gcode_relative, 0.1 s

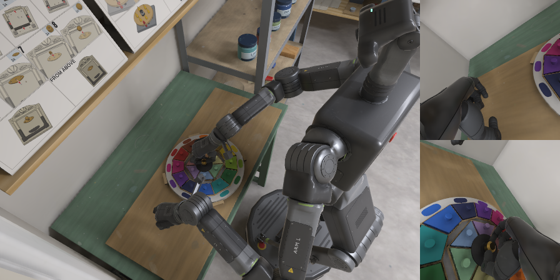R 381 263 52, 0 0 -100, 64 77 0, 8, tips 17 30 107, 18 62 109, 7 45 63, -10 43 56, -22 42 51. L 281 511 107, 1 0 -100, -88 -48 -1, 26, tips 16 -19 107, 16 -75 108, 7 -44 74, -10 -40 66, -22 -39 60. Base. Camera -84 637 1051, 43 -39 -82, -73 -68 -6

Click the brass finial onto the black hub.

T1 G91 G1 X0.9 Y0.0 Z1.0 A0.0 B0.0 C0.0 S7.7
T1 M100 (thumb) -0.1 -3.0 1.0
T1 M100 (index) -0.1 3.0 1.0
T2 G91 G1 X0.0 Y0.0 Z0.0 A0.0 B0.0 C0.0 S26.1
